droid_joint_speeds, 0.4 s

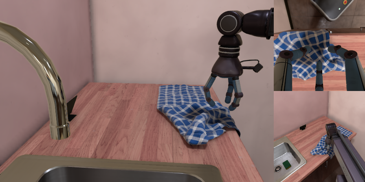R joints 75 9 9 0 -90 -86, 167 -444 79, 0 0 -100, 98 19 0, 53, tips 0 -35 147, 30 17 147, -30 17 147. Torso joints 756. Camera 896 -37 369, -63 -71 -30, -75 66 -1

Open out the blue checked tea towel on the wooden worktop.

[0.09, 0.026, 0.026, 0.00, 0.00, -0.48, 0.51, 0.000, -0.020, 0.000, 0.016, 0.008, -0.001, -0.016, 0.012, 0.000, -0.002]
